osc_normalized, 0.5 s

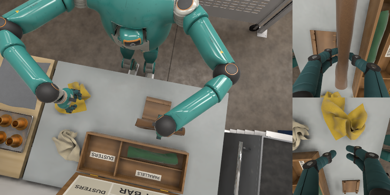R 503 -197 1006, -1 0 -100, -100 2 1, 24, tips 0 -21 145, 12 20 147, -12 20 147. L 537 232 1003, 0 1 -100, 100 0 0, 20, tips 0 24 146, 12 -13 147, -12 -13 147. Base. Camera 547 163 1804, -16 -3 -99, -20 98 0

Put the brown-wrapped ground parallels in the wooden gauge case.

[0.000, 0.000, 0.000, 0.000, 0.000, 0.000, 0.61, 0.000, 0.000, 0.000, 0.000, 0.000, 0.000, 0.000, 0.000, 0.000, 0.000, 0.000, 0.000, 0.000, 0.000, 0.000, 0.92, 0.000, 0.000, 0.000, 0.000, 0.000, 0.000, 0.000, 0.000, 0.000, 0.137, 0.000, 0.000]
